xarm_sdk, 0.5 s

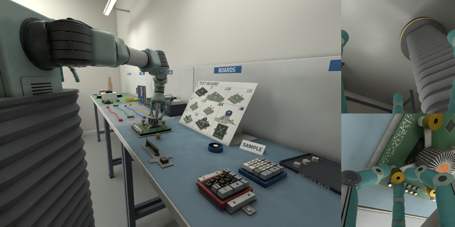R 562 -379 53, -29 8 -95, -52 82 23, 21, tips 0 -21 147, 14 11 145, -14 9 145. L 444 90 283, 0 0 -100, 0 -100 0, 142, tips 0 82 147, 71 -41 147, -71 -41 147. Base. Camera -410 -476 300, 97 2 -22, 1 -100 -1
right.set_servo_cartesian([562.1, -379.2, 52.5, 166.7, -11.2, -145.2])
right.set_gripper_position(126)
right.move_thumb(0.0, -21.1, 146.8)
right.move_index(13.6, 11.4, 144.8)
right.move_middle(-13.9, 9.5, 144.9)
left.set_servo_cartesian([444.1, 90.4, 282.6, -179.9, 0.1, 0.1])
left.set_gripper_position(850)
left.move_thumb(0.0, 82.0, 146.6)
left.move_index(71.1, -41.1, 146.5)
left.move_middle(-71.1, -41.0, 146.5)
base.move(0.0, 0.0, 0.0)

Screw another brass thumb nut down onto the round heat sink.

right.set_servo_cartesian([562.3, -379.2, 53.0, 165.6, 9.5, -71.9])
right.set_gripper_position(123)
right.move_thumb(0.0, -21.2, 146.8)
right.move_index(13.0, 11.2, 145.2)
right.move_middle(-12.7, 9.1, 144.5)
left.set_servo_cartesian([444.0, 90.3, 282.7, -179.9, 0.1, 0.1])
base.move(0.0, -0.1, 0.0)
